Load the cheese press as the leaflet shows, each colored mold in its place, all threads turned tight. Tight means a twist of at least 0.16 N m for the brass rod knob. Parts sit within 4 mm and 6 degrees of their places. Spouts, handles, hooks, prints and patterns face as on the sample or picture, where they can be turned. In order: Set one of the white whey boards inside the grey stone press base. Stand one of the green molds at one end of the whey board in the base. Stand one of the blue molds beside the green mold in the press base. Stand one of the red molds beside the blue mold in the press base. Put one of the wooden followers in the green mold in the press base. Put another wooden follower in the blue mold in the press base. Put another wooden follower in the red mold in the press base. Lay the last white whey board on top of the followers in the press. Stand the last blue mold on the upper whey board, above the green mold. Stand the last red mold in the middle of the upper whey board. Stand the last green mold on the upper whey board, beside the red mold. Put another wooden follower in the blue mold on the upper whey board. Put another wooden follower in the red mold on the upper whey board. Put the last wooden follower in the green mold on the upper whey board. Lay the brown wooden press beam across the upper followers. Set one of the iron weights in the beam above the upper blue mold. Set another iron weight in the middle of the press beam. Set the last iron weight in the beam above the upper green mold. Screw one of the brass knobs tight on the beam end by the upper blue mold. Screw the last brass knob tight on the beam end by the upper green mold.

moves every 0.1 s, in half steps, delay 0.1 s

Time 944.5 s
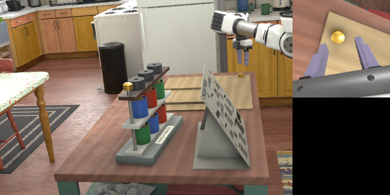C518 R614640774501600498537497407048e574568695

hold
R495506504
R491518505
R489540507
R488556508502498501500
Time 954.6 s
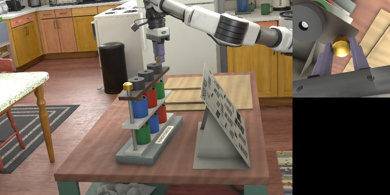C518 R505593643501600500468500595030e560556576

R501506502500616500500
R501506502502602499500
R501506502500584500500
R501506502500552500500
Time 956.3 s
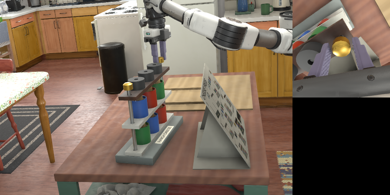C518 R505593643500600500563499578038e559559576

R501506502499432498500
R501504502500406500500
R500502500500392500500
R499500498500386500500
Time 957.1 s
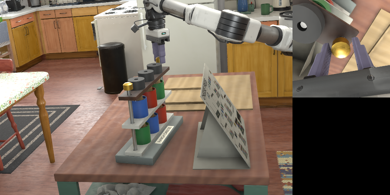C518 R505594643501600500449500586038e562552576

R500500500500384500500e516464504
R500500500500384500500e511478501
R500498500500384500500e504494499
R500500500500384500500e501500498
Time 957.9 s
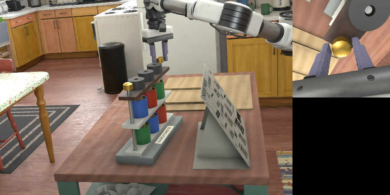C518 R505594643501600501416501446038e564547577

R500502500500386500500e502498499
R500500500500384500500e502500499
R500498500500384500500
R500500500500384500500e498506499
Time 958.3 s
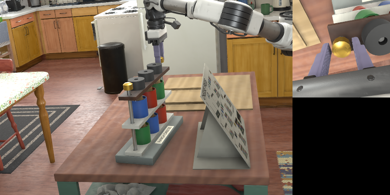C518 R505594643501600501480501402038e564546577

R499500498498384501500e500500500
R500502500500384500500e496508499
R500500500500384500500e499502498
R500500500500384500500
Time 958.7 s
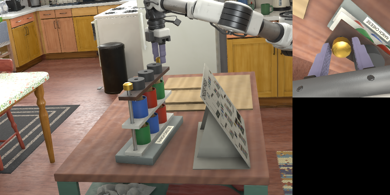C518 R505594643501600500557500418038e564547577

R500500500500384500500e500498500
R500498500500384500500e500500500
R500502500500390500500
R500500500500404500500
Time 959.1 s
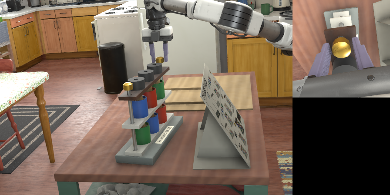C518 R505594643501600501599499484038e564547577

R500498500500428500500
R500498500500462500500
hold
hold
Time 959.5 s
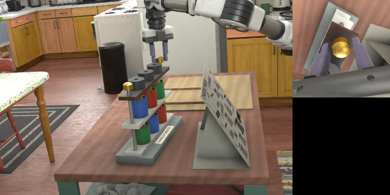C518 R505593643501600500594499535038e566543578

hold
R500500500500500500489
hold
hold
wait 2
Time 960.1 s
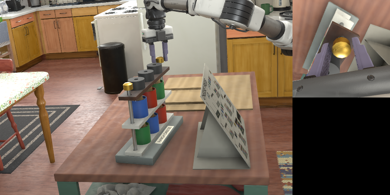C518 R505593643501600500594499535034e566543578

R500500500
R500500500500512500500
R500500500500538500496
R500502500500568500500
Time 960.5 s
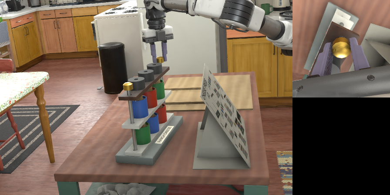C518 R505593643501600500595499530031e566543578

R500502500500594500500
R500502500500598500500
R500502500500576500500
R500502500500552500500e491520498
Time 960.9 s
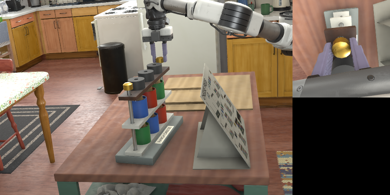C518 R505593643501600501595499470031e564547577

R500502500500540500500
R500502500500538500500
R500502500500538500500
R500502500500548500500
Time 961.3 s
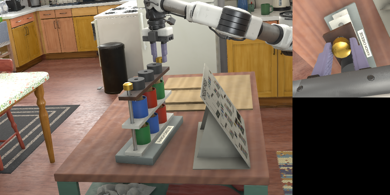C518 R505593643501600501583500444031e563550576

R498502501500576500500
R498502501500590500500
R498502501500576500500
R498502501500552500500
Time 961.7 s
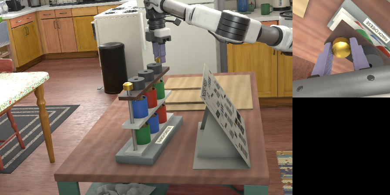C518 R505593643501600501545500411031e562553576

R498502501500540500500
R498502501500538500500
R499502502500538500500
R499502502500550500500e499500502
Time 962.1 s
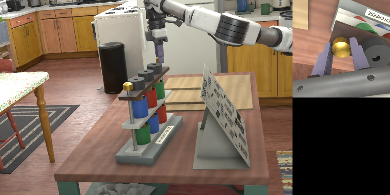C518 R505593643501600501517500402031e561555576

R499502502500578500500e501494502
R499502502500590500500
R499502502500574500500
R499502502500552500500
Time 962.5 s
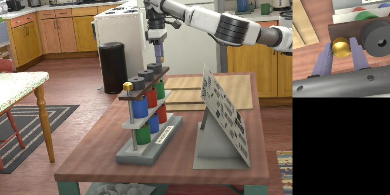C518 R505593643501600501467501406031e561555576

R499502502500542500500
R499502502500540500500
R499502502500538500500e504488501
R499502502500548500500e506482500
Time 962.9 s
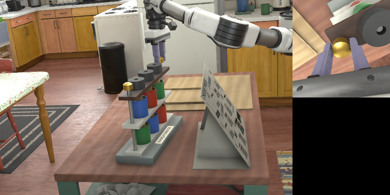C518 R505593643501600501441501419031e560557576

R499502502500576500500
R499502502500602500500e496508501
R499502504500614500500e501496502
R499502504500606500500
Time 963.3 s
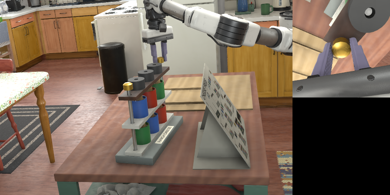C518 R505593643501600500411501454031e561556576

R499502504500578500500
R501502504500554500500
R501502504500542500500
R501502504500538500500e500500500
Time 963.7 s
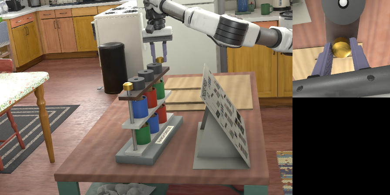C518 R505593643501600500401501513031e560557576

R501502504500538500500e506486500
R501502504500550500500e506482500
R501502504500578500500
R501502504500602500500e498510499
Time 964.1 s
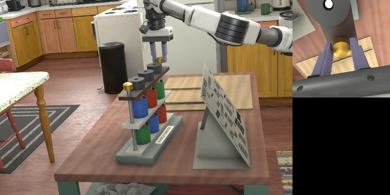C518 R505594643501600500410501544031e561555576

R501502504500614500500e502498499
R501502504500616500500
R501502504500616500500
R501502504500616500500e502498499
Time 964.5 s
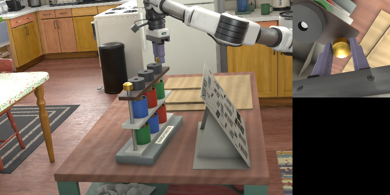C518 R505594643501600500467500594031e561555576

R503502503502616499500
R502502501500610500500e500500500
R502502501500596500500
R502502501502574499500
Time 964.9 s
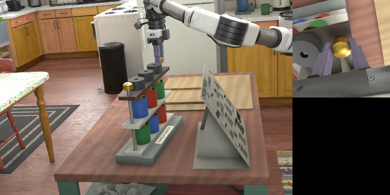C518 R505594643501600500542500591031e560556576

R502502501499540498500
hold
hold
R502502501500500500510
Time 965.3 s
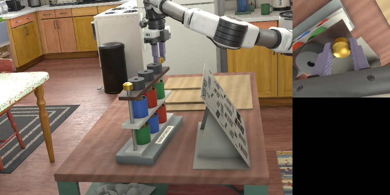C518 R505594643501600500563499577031e560558576

R502502501500500500508
hold
hold
R500500500500496500500
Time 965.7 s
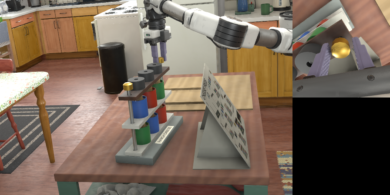C518 R505594643501600500564499577039e560558576

R499500498500476500500
R499500498500448500500
R500500500500418500500
R500498500500396500500
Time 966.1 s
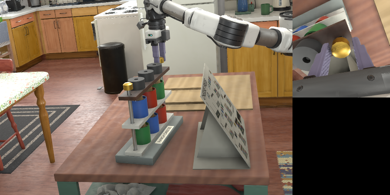C518 R505594643501600500544499590039e560557576

R498498501500386500500
R500500500500384500500
R500500500500384500500
R500500500500384500500
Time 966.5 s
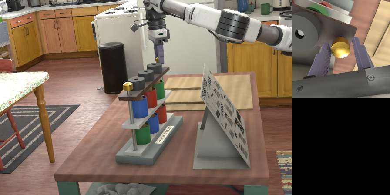C518 R505594643501600500468500595039e562552576

R498498501501384502500
R500500500500384500500
R500500500500384500500e504490501
R500500500500384500500
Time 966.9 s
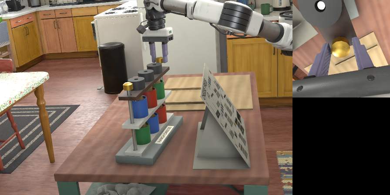C518 R505594643501600500409501542039e564547577

R500500500501384502500e499508496
R500500500501384502500
R500502500502384499500e499502498
R500498500500384500500e500500500
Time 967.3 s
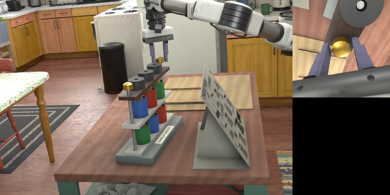C518 R505594643501600500407501464039e564547577

R500500500500384500500
R500500500500384500500e498506499
R500500500500384500500
R500502500500384500500e497510497
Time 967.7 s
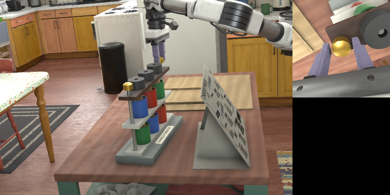C518 R505594643501600501461501408039e564546577

R500500500500384500500e500502500
R500500500500384500500e499504498
R500498500500384500500e500502500
R500500500500384500500
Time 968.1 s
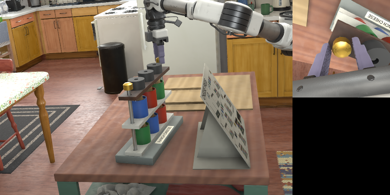C518 R505594643501600500540500408039e564547577

R500500500500384500500e500500500
R500498500500384500500e500498500
R500500500500384500500
R500502500500384500500e500500500
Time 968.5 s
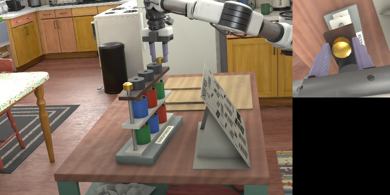C518 R505594643501600501594499465039e564547577

R500500500500396500500
R500502500500414500500e500498500
R499498498500444500500
hold
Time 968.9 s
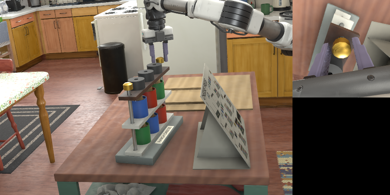C518 R505594643501600500595499531039e565545577

R500500500
hold
hold
R500500500500500500489
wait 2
